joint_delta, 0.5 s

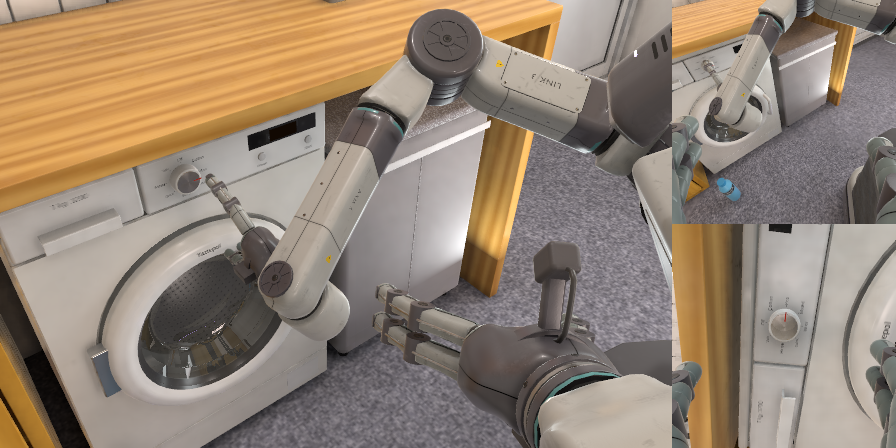R joints 139 15 -128 92 -149 107 115, 800 -234 776, 71 -71 0, -11 -11 -99, 126, tips 0 -75 145, 12 74 146, -12 74 147. L joints 73 56 -2 129 -64 82 -111, 465 139 998, 19 -85 -48, -98 -14 -14, 126, tips 0 75 145, 12 -74 147, -12 -74 147. Torso joints 18. Camera 535 471 1342, 10 -78 -62, -99 -13 0

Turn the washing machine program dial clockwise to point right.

done
